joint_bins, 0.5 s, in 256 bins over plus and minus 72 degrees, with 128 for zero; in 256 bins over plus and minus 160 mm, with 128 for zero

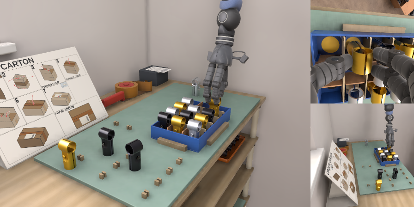R joints 6 124 -99 130 16 -3 76, 122 -698 120, 26 4 -96, 96 13 27, 27, tips 0 -25 176, 15 25 178, -15 25 178. Torso joints 876. Base. Camera 949 -264 470, -70 -60 -38, -65 76 -1

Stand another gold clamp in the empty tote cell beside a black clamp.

129 124 127 126 129 126 128 21 128 123 130 128 131 129 128 132 129 128 128 128 128
